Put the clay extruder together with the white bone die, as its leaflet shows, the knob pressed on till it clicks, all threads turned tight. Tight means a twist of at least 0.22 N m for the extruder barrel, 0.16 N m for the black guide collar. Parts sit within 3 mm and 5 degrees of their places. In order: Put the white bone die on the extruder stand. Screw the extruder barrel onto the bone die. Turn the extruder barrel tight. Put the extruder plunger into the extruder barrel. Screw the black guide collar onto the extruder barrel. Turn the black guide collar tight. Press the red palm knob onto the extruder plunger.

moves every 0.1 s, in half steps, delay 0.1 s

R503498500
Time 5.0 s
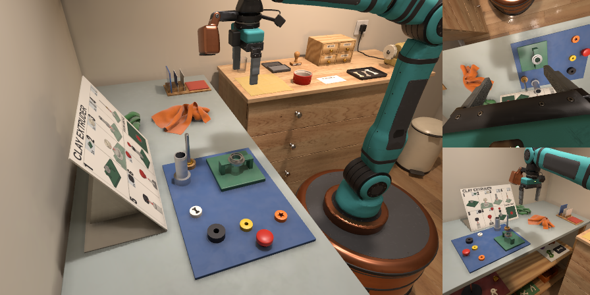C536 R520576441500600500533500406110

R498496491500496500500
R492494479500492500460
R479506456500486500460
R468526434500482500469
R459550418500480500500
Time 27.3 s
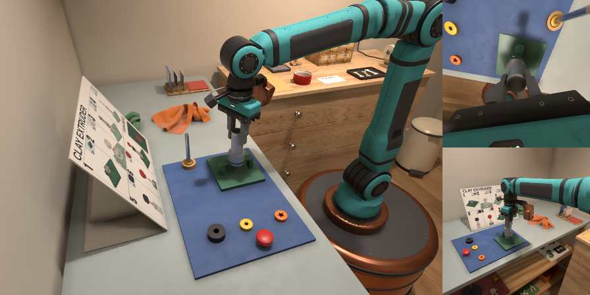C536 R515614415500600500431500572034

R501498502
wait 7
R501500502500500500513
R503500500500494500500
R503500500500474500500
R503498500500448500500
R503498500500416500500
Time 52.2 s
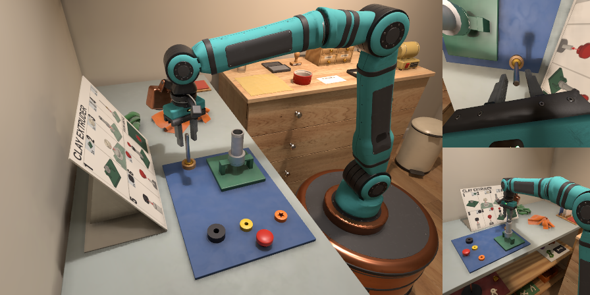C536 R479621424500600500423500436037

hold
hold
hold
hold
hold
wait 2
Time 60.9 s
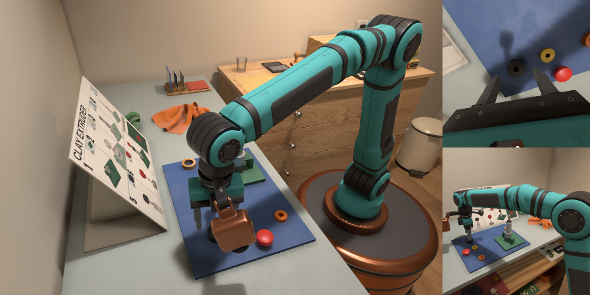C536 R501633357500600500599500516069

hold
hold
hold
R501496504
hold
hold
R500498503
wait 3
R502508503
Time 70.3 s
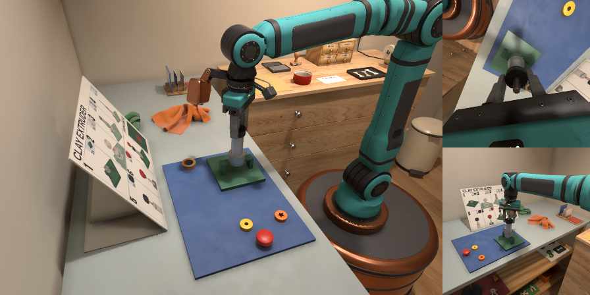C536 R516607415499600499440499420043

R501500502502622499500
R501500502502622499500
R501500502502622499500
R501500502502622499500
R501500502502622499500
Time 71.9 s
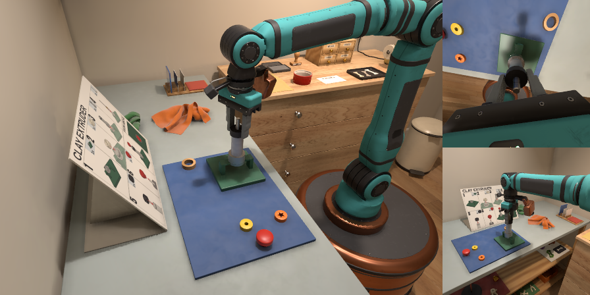C536 R515608415500600501431500572056

R503496500500448500500
R503496500500418500500
R501498502500394500500
R501498502500382500500
R503498500500378500500
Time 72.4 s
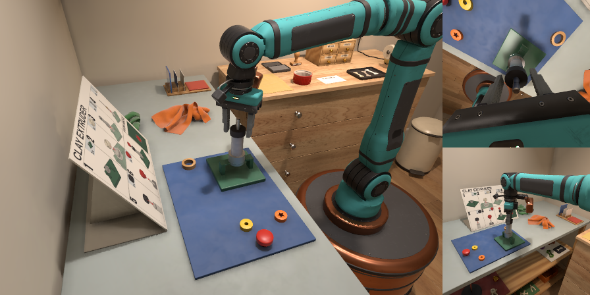C536 R515608415500600501401500515056

R503498500500378500500
R503498500500376500500
R501498502498376501500
R501498502498378501500
R503498500498378501500
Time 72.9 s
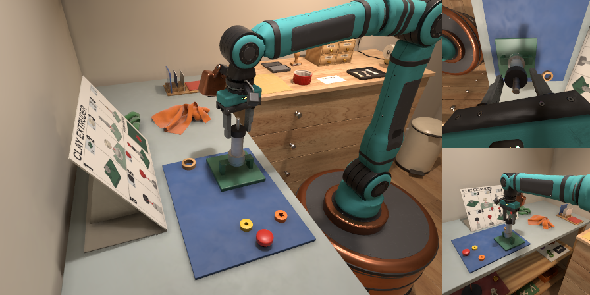C536 R515608415500600500433500426056

R503498500500378500500
R503496500500378500500
R501496502500378500500
R501498502499378498500
R501498502499378498500
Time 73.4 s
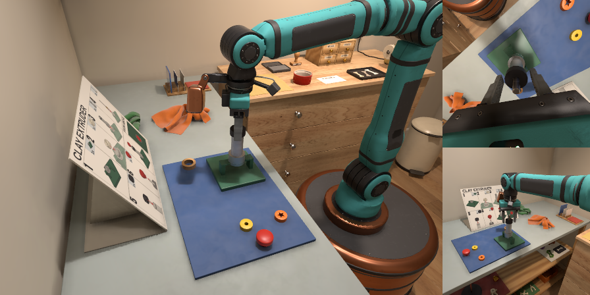C536 R516608415500600500523501403056

R503498500499378498500
R503498500498376501500
R503498500498376501500
R501498502499378498500
R501498502499378498500
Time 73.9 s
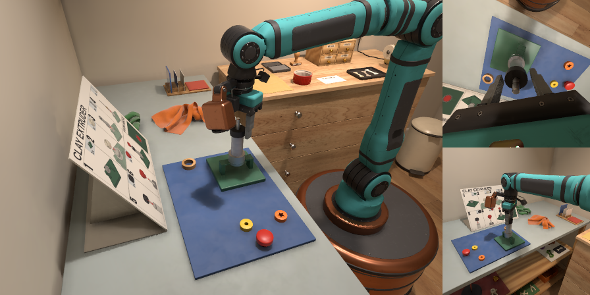C536 R516608415499600500590501456056

R500498500499378498500
R503498500500378500500
R503496500500380500500
R503498500500396500500
R501498502500418500500
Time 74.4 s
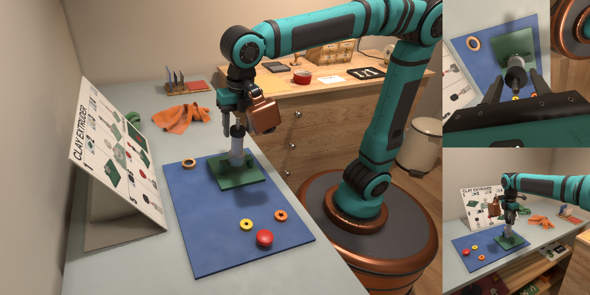C536 R516608415500600500583500555056

R500498500500452500500
hold
hold
R503498500500500500460
R503498500500500500460
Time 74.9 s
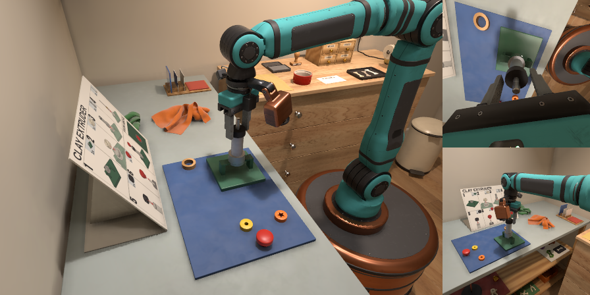C536 R515608415500600500570500572056

R503498500500500500460
R503498500500500500490
R503498500500504500490
R503498500500524500490
R503498500500552500500
R503498500500584500500
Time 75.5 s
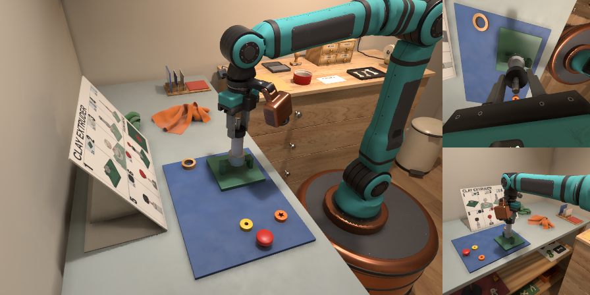C536 R516608415500600500576500565043

R503498500500606500500
R503498500500618500500
R503498500500622500500
R503498500500622500500
R501498502500622500500
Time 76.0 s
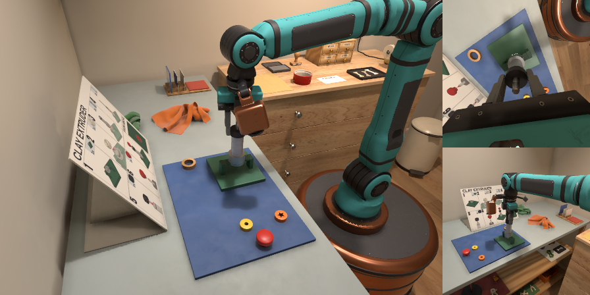C536 R516608415500600500599500485043

R501498502500622500500
R501498502500622500500
R501498502500624500500
R501498502500624500500
R501498502500622500500
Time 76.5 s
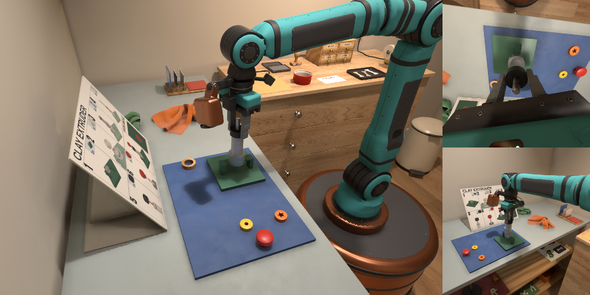C536 R516608415500600500543500410043

R501498502500622500500
R501498502500622500500
R501498502500624500500
R501498502502624499500
R501498502502622499500
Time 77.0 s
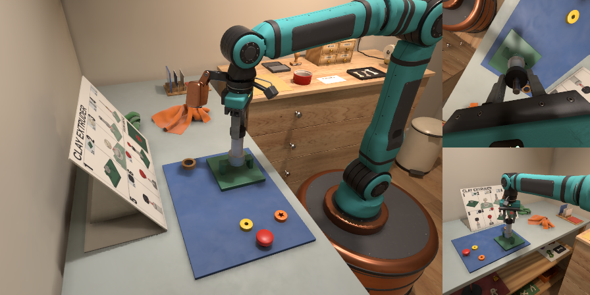C536 R516608415500600500450500414043

R501498502502622499500
R501498502500622500500
R501498502500624500500
R501498502502624499500
R501498502502622499500
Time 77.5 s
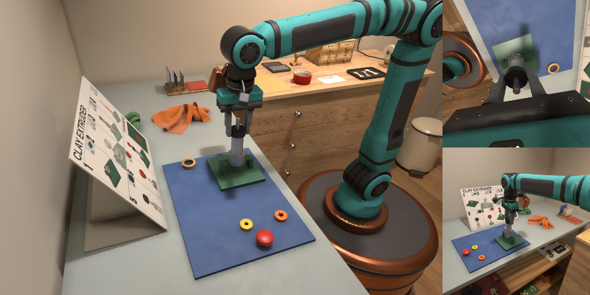C536 R516608415500600500400500493043

R501498502502618499500
R501498502500604500500
R501498502500582500500
R501498502500550500500
hold
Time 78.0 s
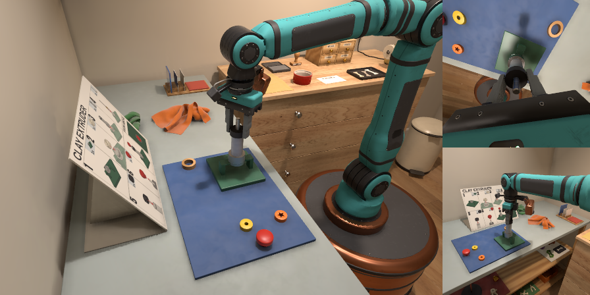C536 R516608415500600500427500568043

hold
hold
R501498502500498500513
R501498502500494500500
R501498502500474500500
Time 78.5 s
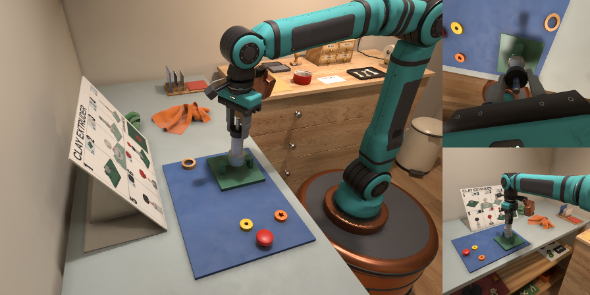C536 R515608415500600500429500571056

R503498500500448500500
R503496500500418500500
R503498500500394500500
R503498500500382500500
R503498500500378500500
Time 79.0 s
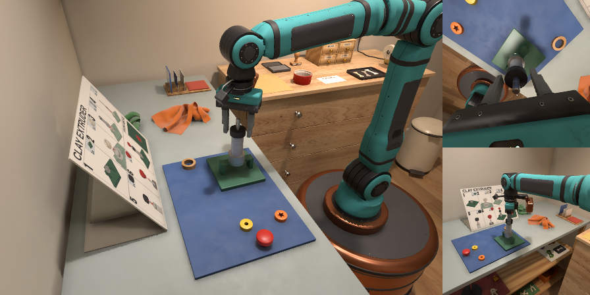C536 R516608415500600500401500514056

R503496500500378500500
R501496502500378500500
R501498502498378501500
R501498502498378501500
R503498500498378501500
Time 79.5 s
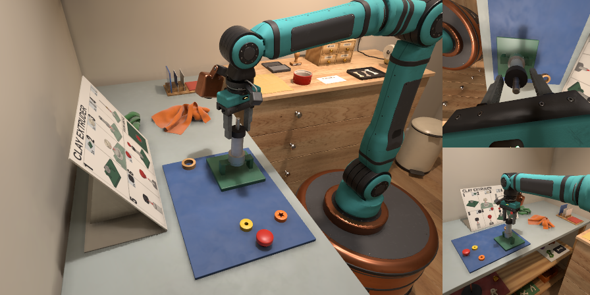C536 R515608415500600500433500426056

R503498500500378500500
R503498500500378500500
R501498502500378500500
R501498502498378501500
R501498502497378500500
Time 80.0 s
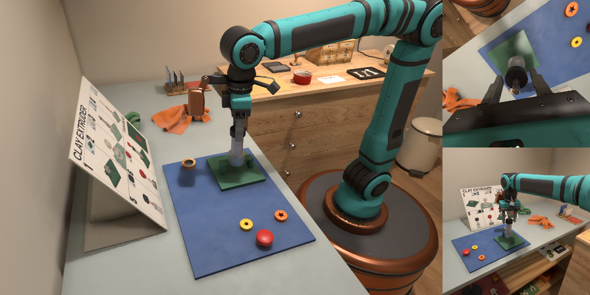C536 R516608415500600500523501403056

R503498500497378500500
R502498499500378500500
R502498499500378500500
R503496500500378500500
R501498502499378498500
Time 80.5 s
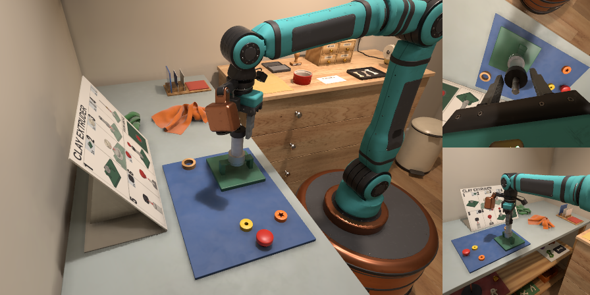C536 R516608415500600500593500464056

R501498502499378498500
R501498502499378498500
R503498500500380500500
R503496500500396500500
R503498500500418500500
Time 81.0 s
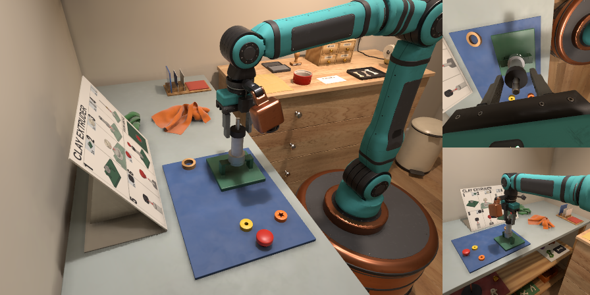C536 R516608415500600500584500555056

R501498502500452500500
hold
R501498502500496500500
R502498499500500500460
R502498499500500500460
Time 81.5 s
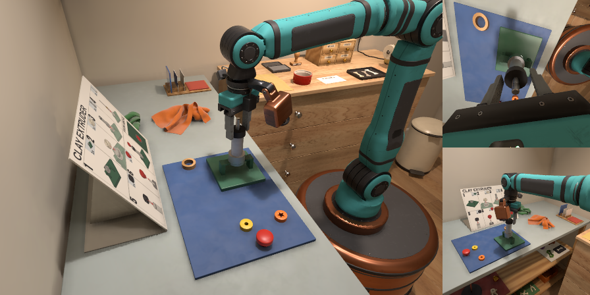C536 R516608415500600500570500571044

R503496500500500500460
R503496500500500500490
R503496500500504500490
R503496500500526500490
R501498502500552500500
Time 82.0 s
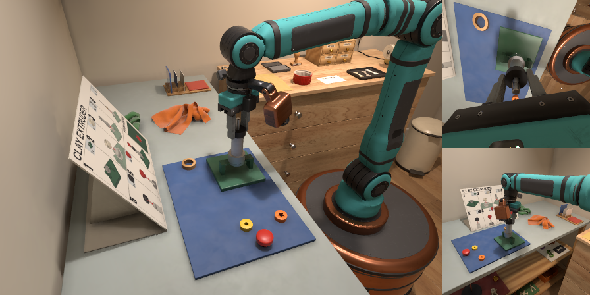C536 R516608415500600500576500565043

R501498502500582500500
R501498502500604500500
R503498500500618500500
R503498500500622500500
R503498500500624500500
